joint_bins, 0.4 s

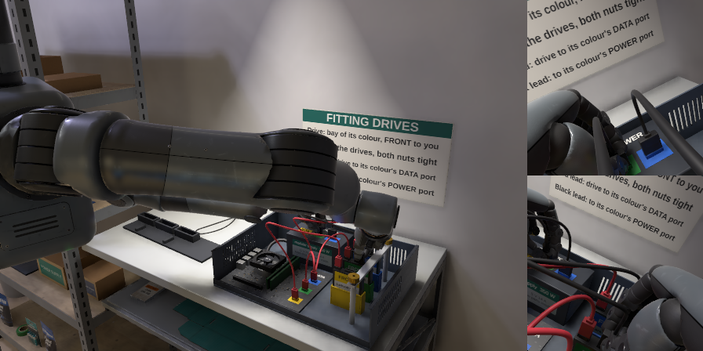R joints 71 61 -94 87 98 -14 15, 667 -175 127, -2 32 -95, 91 39 11, 1, tips 16 36 122, 24 54 124, 6 53 124, -14 42 57. L joints 36 14 -48 73 -7 -56 85, 692 6 111, 28 -25 -93, -94 -29 -20, 1, tips 17 -41 121, 25 -60 124, 6 -57 125, -14 -43 57. Torso joints 713. Base. Camera 10 -790 636, 51 79 -34, 83 -55 -3

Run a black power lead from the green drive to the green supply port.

130 129 128 130 127 127 130 1 128 128 128 128 128 128 128 128 128 128 128 128 128 129 129 131 129 126 126 0 128 128 128 128 128 128 128 128 128 128 128 128 128 128 128 128
